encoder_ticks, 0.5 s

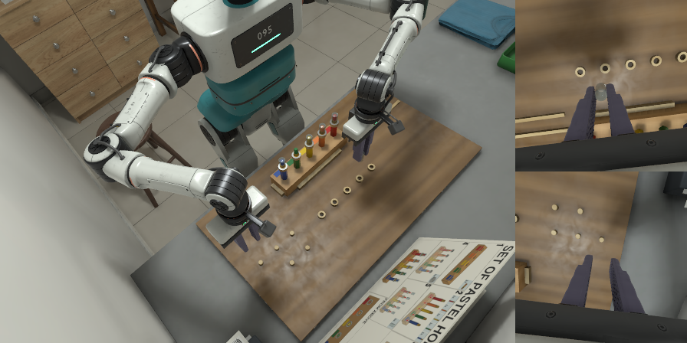R joints 98 58 -88 89 -86 99 -153, 493 -359 175, 0 0 -100, 6 -100 0, 28. L joints 94 17 -91 85 94 -90 72, 481 38 127, 1 0 -100, 6 -100 0, 18. Torso joints 336. Base. Camera 809 -448 970, -48 24 -84, 62 77 -14
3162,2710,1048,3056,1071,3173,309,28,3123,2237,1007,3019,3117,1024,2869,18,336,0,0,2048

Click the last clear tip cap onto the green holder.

3162,2711,1048,3056,1070,3172,309,28,3176,2093,1070,3074,3178,973,3075,10,336,0,0,2048
